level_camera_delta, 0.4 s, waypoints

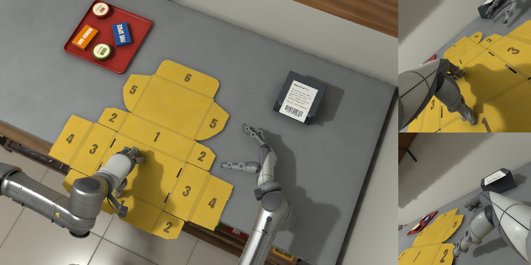R 94 1201 430, -77 34 54, 54 -10 84, 104, tips 9 -10 133, 25 113 135, 6 112 136, -11 113 131. L -207 1237 353, 3 100 6, -42 7 -91, 104, tips 9 11 133, 25 -113 135, 6 -112 135, -11 -113 131. Base. Camera 1253, -1 93 37, 100 1 0

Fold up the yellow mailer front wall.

R499501502t500500500i500499500m500499500r500500500 L499502497523500489500t500499500i500500500m500500500 B500500500
